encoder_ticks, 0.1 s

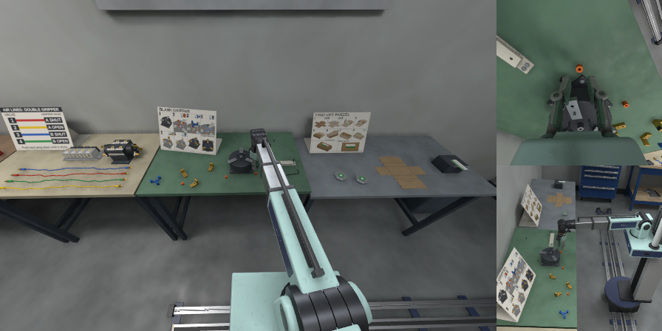R joints -9 89 110 118 0 -89 -41, 728 109 78, 0 0 -100, -77 64 0, 30. Torso joints 691. Base. Head -1 47. Camera 35 169 821, 68 -1 -73, -2 -100 0
1944,3057,110,118,2047,1036,1580,30,691,0,0,2048,2038,2581

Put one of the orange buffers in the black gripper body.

1944,3032,110,118,2047,1061,1579,30,691,0,0,2048,2039,2580
